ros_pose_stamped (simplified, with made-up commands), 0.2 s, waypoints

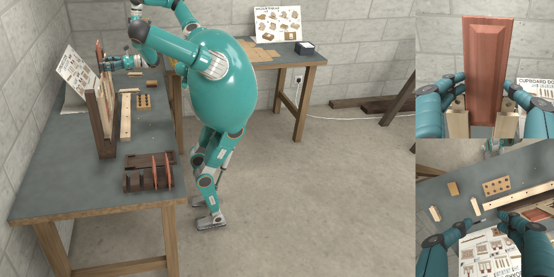R 368 -352 1100, 10 7 -99, 24 96 10, 43, tips 0 -30 145, 12 30 146, -12 30 147. L 528 -9 1120, 100 2 1, 2 -100 0, 64, tips 0 40 145, 12 -41 146, -12 -40 146. Base. Camera 325 1516 1703, -16 -81 -57, -98 19 1
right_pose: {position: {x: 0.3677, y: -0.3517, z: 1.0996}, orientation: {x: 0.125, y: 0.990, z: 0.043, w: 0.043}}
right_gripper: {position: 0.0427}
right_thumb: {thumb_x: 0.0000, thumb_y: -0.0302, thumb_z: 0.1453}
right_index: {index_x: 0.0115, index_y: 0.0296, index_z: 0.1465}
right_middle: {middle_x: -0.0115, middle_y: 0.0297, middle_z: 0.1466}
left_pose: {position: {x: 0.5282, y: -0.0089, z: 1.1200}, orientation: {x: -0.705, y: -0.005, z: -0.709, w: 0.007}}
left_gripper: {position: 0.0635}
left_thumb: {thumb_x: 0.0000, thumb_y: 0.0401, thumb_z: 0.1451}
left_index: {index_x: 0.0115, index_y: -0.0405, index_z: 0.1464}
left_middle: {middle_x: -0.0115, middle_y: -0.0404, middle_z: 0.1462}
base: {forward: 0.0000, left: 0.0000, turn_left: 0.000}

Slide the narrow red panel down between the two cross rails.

right_pose: {position: {x: 0.3940, y: -0.3182, z: 1.1196}, orientation: {x: 0.222, y: 0.972, z: 0.077, w: 0.026}}
right_gripper: {position: 0.0357}
right_thumb: {thumb_x: 0.0000, thumb_y: -0.0272, thumb_z: 0.1453}
right_index: {index_x: 0.0115, index_y: 0.0266, index_z: 0.1465}
right_middle: {middle_x: -0.0115, middle_y: 0.0267, middle_z: 0.1466}
left_pose: {position: {x: 0.5285, y: -0.0087, z: 1.1201}, orientation: {x: -0.705, y: -0.005, z: -0.709, w: 0.007}}
left_gripper: {position: 0.0487}
left_thumb: {thumb_x: 0.0000, thumb_y: 0.0088, thumb_z: 0.1364}
left_index: {index_x: 0.0115, index_y: -0.0158, index_z: 0.1416}
left_middle: {middle_x: -0.0115, middle_y: -0.0157, middle_z: 0.1414}
